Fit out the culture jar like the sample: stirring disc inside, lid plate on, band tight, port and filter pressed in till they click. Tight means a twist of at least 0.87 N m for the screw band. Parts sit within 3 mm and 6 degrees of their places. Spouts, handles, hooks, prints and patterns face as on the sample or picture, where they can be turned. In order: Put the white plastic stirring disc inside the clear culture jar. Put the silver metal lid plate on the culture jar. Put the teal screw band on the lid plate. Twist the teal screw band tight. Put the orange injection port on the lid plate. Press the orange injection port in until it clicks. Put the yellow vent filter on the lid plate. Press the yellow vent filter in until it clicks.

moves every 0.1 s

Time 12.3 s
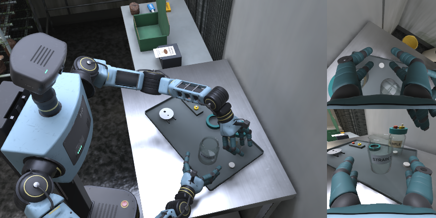C552 R537764388546517587588500453112t519434631i519566631m481566631r481434631e458725293 L572742394547577457432500426038t519527631i519473631m481473631r481526631e487724461

R509503522t500505500i500495500m500495500r500505500
R513504530t500503499
R515505536t500501498i500500498m500500498r500500498
R516504537t500503499i500498499m500498499r500502499
R514503531t500505500i500496500m500496500r500504500
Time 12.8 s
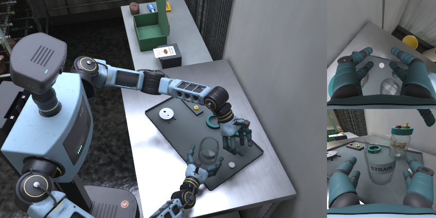C552 R541765398546517587589500453104t519440631i519560631m481560631r481440631e464727304 L572742394547577457432500426038t519527631i519473631m481473631r481526631e487724461

R510501524t500506500i500496500m500496500r500504500
R506500514t500505500i500496500m500496500r500504500
Rt500505500i500496500m500496500r500504500
Rt500505500i500496500m500496500r500504500
Rt500505500i500496500m500496500r500504500
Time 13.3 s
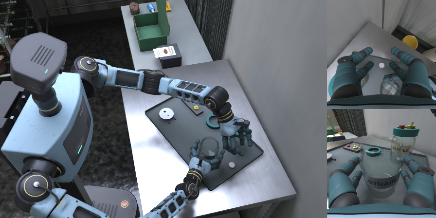C552 R545766406546517587588500453089t519449631i519554631m481554631r481446631e466728310 L572742394547577457432500426038t519527631i519473631m481473631r481526631e487724461

R499499500t500505500i500496500m500496500r500504500
Rt500505500i500496500m500496500r500504500
Rt500505500i500496500m500496500r500504500
Rt500505500i500496500m500496500r500504500
Rt500500501i500496500m500496500r500504500
Rt500499500i500496500m500496500r500504500
Ri500496500m500496500r500504500
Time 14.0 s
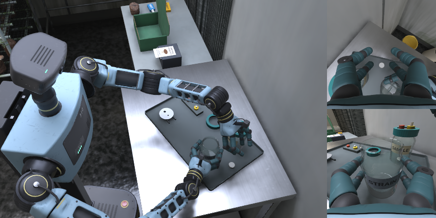C552 R545766406546517587588500453076t519454631i519547631m481547631r481454631e466728310 L572742394547577457432500426038t519527631i519473631m481473631r481526631e487724461

Ri500496500m500496500r500504500
Rt500502500i500498500m500498500r500502500
Rt500507500i500490500m500490500r500510500
Rt500512500i500482499m500483499r500518499
Rt500513500i500480499m500480499r500520499
R497499499
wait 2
Rm500480499
